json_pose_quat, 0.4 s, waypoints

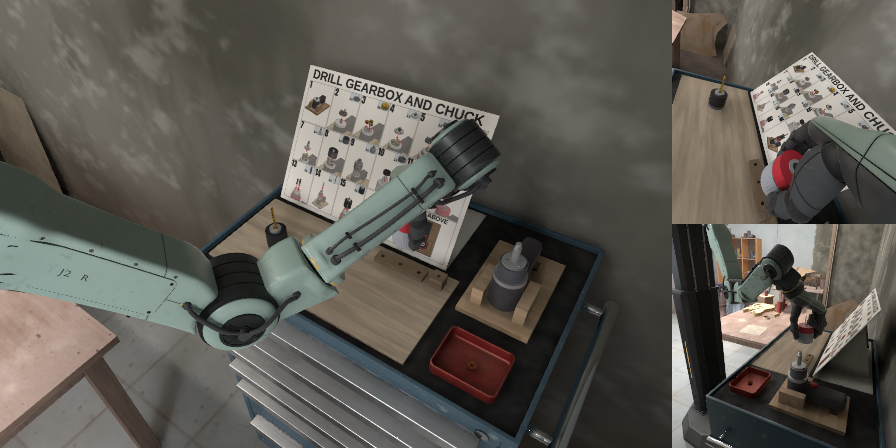R 655 -155 132, -1 1 -100, 60 80 0, 48, tips 19 22 149, 31 89 150, 8 90 150, -13 52 68. Base. Camera 130 -502 711, 53 52 -67, 67 -74 -5
{"arm": {"position": [0.655, -0.155, 0.132], "rotation": [0.004, -0.316, -0.949, -0.003], "gripper": 0.048, "thumb": [0.019, 0.022, 0.149], "index": [0.031, 0.089, 0.150], "middle": [0.008, 0.090, 0.150], "ring": [-0.013, 0.052, 0.068]}, "base": [0.000, 0.000, 0.000]}

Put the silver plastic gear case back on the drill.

{"arm": {"position": [0.703, -0.296, 0.192], "rotation": [0.000, -0.364, -0.931, -0.002], "gripper": 0.033, "thumb": [0.020, 0.041, 0.145], "index": [0.030, 0.081, 0.149], "middle": [0.008, 0.080, 0.148]}}
